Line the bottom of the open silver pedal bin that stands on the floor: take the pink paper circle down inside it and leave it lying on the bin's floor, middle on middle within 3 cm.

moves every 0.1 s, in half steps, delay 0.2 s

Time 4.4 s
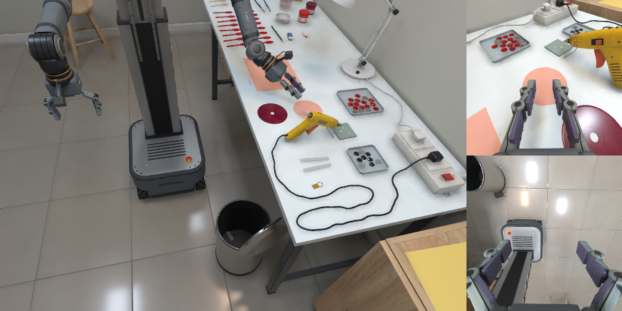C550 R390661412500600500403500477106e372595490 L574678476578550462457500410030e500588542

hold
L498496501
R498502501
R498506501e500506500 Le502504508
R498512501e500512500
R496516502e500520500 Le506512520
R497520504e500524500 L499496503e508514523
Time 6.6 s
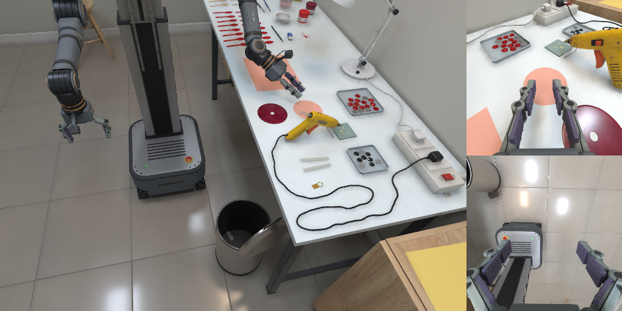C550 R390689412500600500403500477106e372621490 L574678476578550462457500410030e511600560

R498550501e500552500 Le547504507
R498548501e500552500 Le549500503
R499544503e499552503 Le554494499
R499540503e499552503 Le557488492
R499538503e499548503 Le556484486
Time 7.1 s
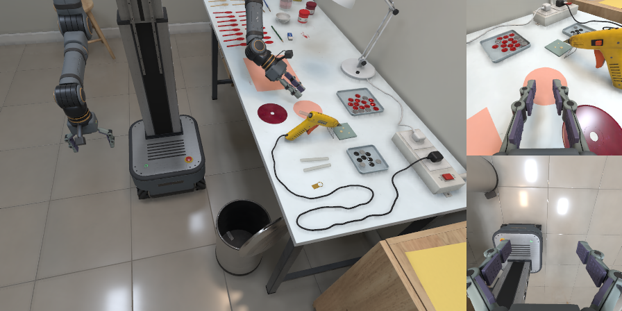C550 R390700412500600500403500477106e372632490 L574678476578550462456500410030e521601563

R498534501e500540500 Le550482483
R498528501e500532500 L498498501e542484480
R498522501e499524498 Le533486480
R498516501e500518500 L498500501e526488484
R498512501e499512498 Le516492487
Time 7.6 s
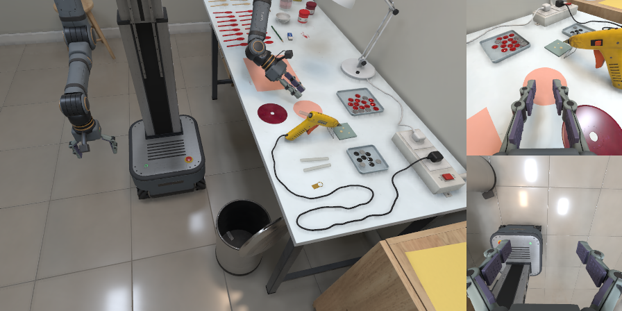C550 R390708412500600500403500477106e372642490 L574678476578550462456500410030e533597560

hold
hold
hold
L501508502
L503522501
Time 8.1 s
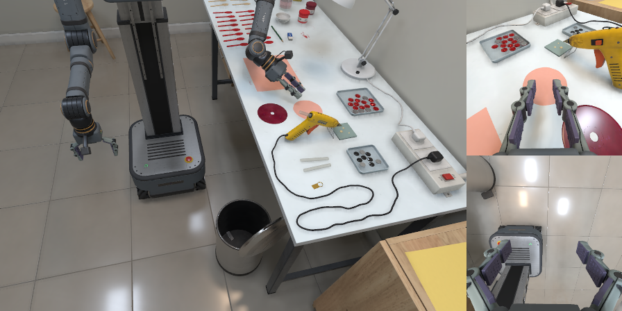C550 R390711412500600500403500477106e372644490 L574678476578550462457500410030e536595557

L503540501
L502552499
L500550500
L497542499
L496532502
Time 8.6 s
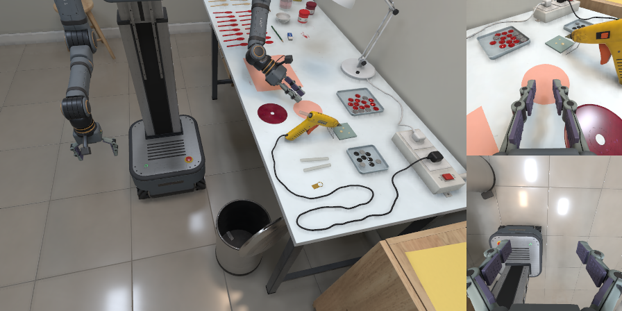C550 R390711412500600500403500477106e372644490 L575684476578550463457500410030e528606561

L496526502501500502500
L496516502
hold
hold
hold
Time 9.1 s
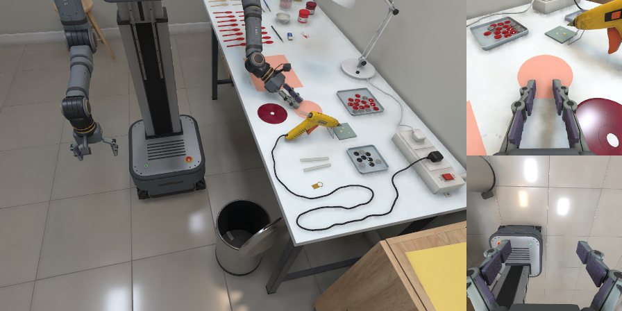C550 R390711412500600500403500477106e372644490 L575691475578550463457500410030e520615562

L499500503500500500490
L499500503500500500490
L499500503500500500490
L499500503500500500490
L499500503500500500490
L499500503500500500490
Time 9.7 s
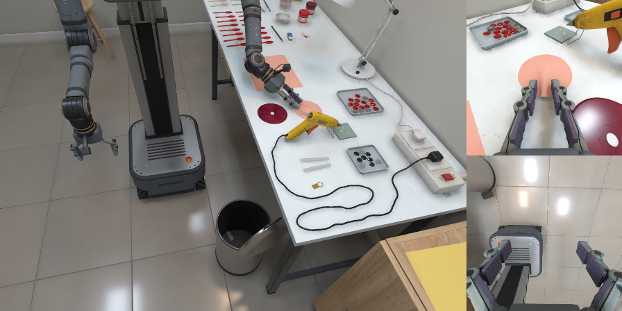C550 R390711412500600500403500477106e372644490 L574691475578550463457500410020e520615562

L498500501500500500494
hold
hold
L499500503501500502495
hold
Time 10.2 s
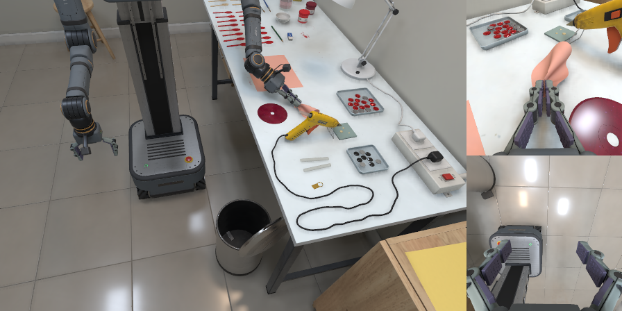C550 R390711412500600500403500477106e372644490 L574691475578550463457500410003e519616562

hold
hold
hold
hold
hold
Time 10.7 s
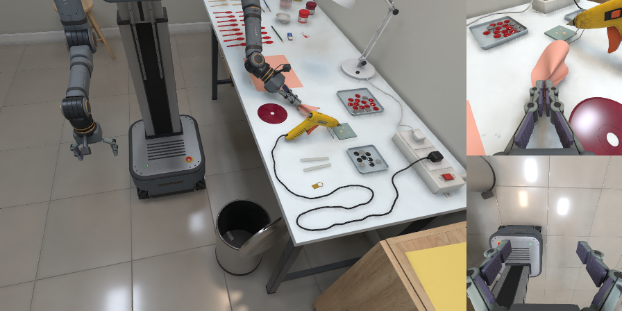C550 R390711412500600500403500477106e372644490 L574691475578550463457500410001e520615562

L507480505498496501500
L514458504492492502500
L504432491482480512500
L481422474472468524500
L453424459464458535500
L431434451462454539500
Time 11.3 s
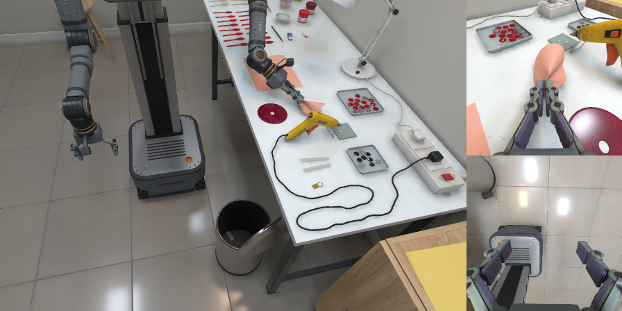C550 R391711412500600500403500477106e372644490 L576684475579551465463492407001e526609561

L411438448458452541500
L399438447457452543500
L390434447457454543500
L388430447459456542500
L389428441459460542500
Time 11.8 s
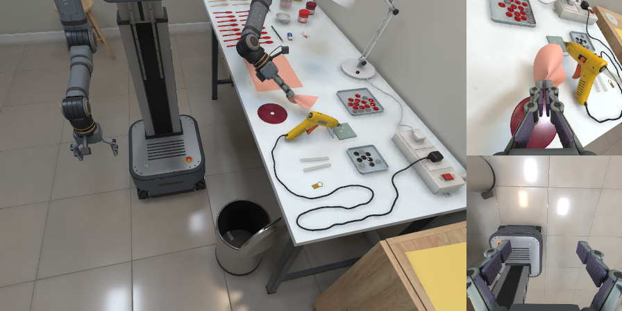C550 R390711412500600500403500477106e372644490 L560671465572564473502460408001e533604555

L392430433460462544500
L399438418461468546500
L409450401463476549500
L421462386465486546500
L431472376469492544500
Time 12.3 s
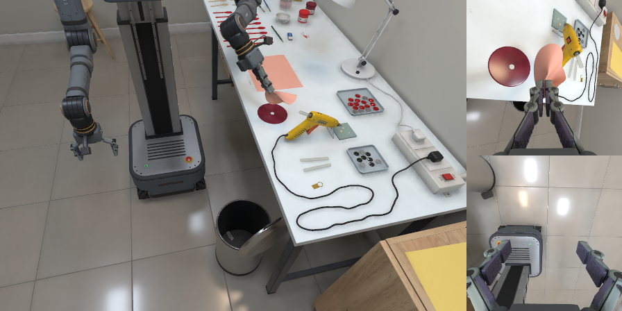C550 R390711412500600500403500477106e372644490 L538657450557577471541443429001e521624548

L441476368472496537500
L446478365475498534500
L449478366478498530500
L449478366480498526500
L451478370487494523500
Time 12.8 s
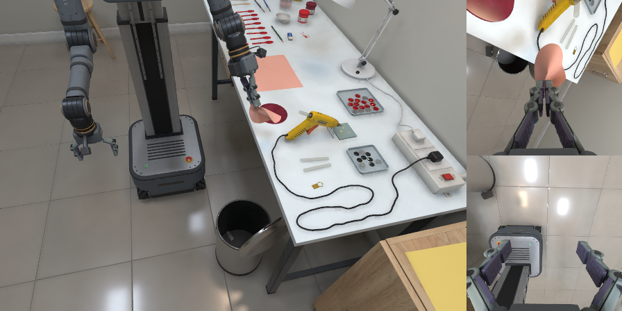C550 R390711412500600500403500477106e372644490 L526652426537583459560445442001e501640523

L451478379492488518500
L456480401499484512500
L463482427506482506500
L477488458505486502500
hold
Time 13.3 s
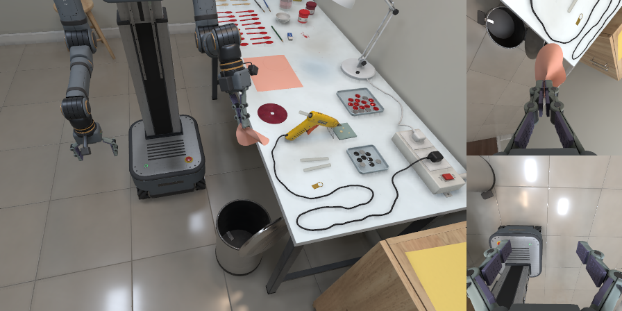C550 R390711412500600500403500477106e372644490 L515648398526585455573452451001e485639495

hold
hold
hold
hold
L499498503
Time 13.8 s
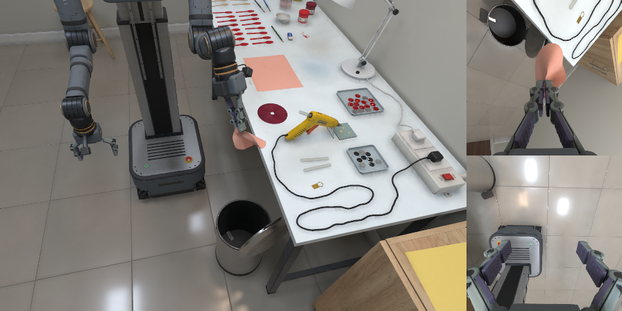C550 R390711412500600500403500477106e372644490 L513647394528586458576453454001e480636488

hold
R498502501 L499502503
R498510501e499512498 L499510503e501510497
R498520501e499524498 L499520503e500522496
R501530502e501536497 L499530503e500534496
R501540502e501544497 L500540500e500542496
R501550502e501550497 L500550500e501548497
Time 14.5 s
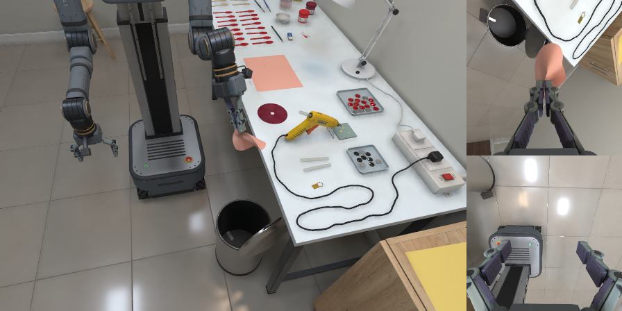C550 R390713412500600500403500477106e371646490 L513649394528586458576453454001e480637488

R499558503e501552497 L501558502e500554500
R500564500e500552496 L499562503e499554503
R498560501e501552497 L499558503e499554503
R498554501e501552497 L499554503e499552498
R499550503e500552500 L501550502e501552497
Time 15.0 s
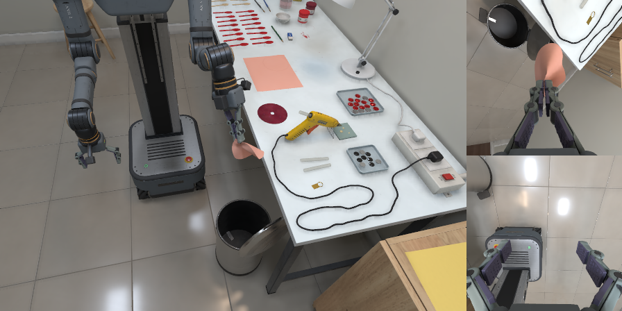C550 R390722412500600500403500477106e372656490 L513658394528586458576453454001e480648488

R501550502e502552499 L499550503e501552497
R501552502e501552497 L501552502e501552497
R501550502e501552497 L498550501e500552496
R499552503e499552498 L500552500e501552497
R499550503e499552498 L498548501e500550496
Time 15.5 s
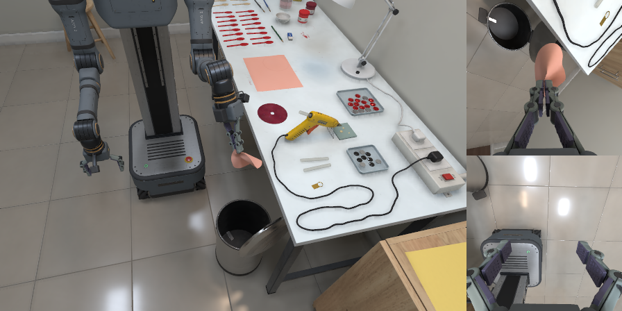C550 R390735412500600500403500477106e372667490 L513672394528586458576453454001e480659489

R499548503e499552498 L499548503e501550497
R500550500e501552497 L499550503e499552498
R500550500e501552497 L501550502e501552497
R500554500e501552497 L501552502e501552497
R500550500e501552497 L501550502e501552497
